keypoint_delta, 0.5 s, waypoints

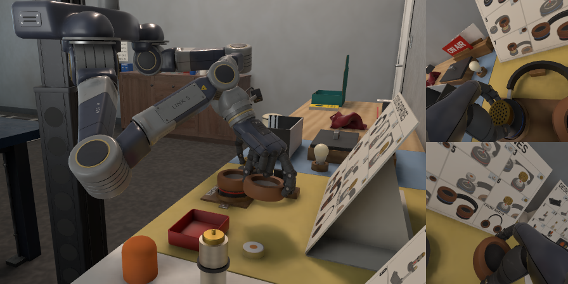R 116 277 711, 0 100 0, 78 0 -62, 84, tips 15 -4 125, 22 96 127, 6 93 126, -10 43 56, -22 42 51. L 114 311 987, 0 100 -1, -98 0 -20, 44, tips 18 -17 124, 23 -77 125, 5 -76 125, -10 -43 56, -22 -42 51. Base. Camera 373, 0 26 97, 100 -1 0

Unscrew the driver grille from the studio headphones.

R500500500512499491488499510t502542500i498484502m501478496r500499500l500500500 L500477500515500503485500496t503458485i498522495m500521493r500501501l500500500 B500500500
